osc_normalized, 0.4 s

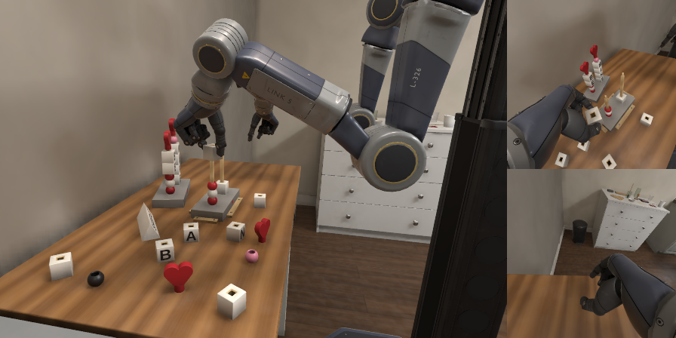R 465 -374 122, 38 -15 -91, -36 -93 0, 27, tips 15 17 124, 15 76 126, 6 43 74, -10 40 66, -21 39 60. L 465 113 180, -17 -34 -92, -90 44 0, 14, tips 15 -27 124, 15 -67 125, 7 -45 63, -10 -42 56, -22 -41 51. Base. Camera 262 718 321, 18 -94 -28, -98 -19 2

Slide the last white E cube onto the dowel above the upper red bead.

[0.000, 0.000, 0.000, 0.000, 0.000, 0.000, 0.43, 0.000, 0.000, 0.000, 0.000, 0.000, 0.000, 0.000, 0.000, 0.000, 0.000, 0.000, 0.000, 0.000, 0.000, 0.000, 0.040, -0.117, 0.086, -0.002, 0.011, -0.457, 1.00, 0.000, 0.000, 0.000, 0.000, 0.000, 0.000, 0.000, 0.000, 0.000, 0.000, 0.000, 0.000, 0.000, 0.000, 0.000, 0.000, 0.000, 0.000]
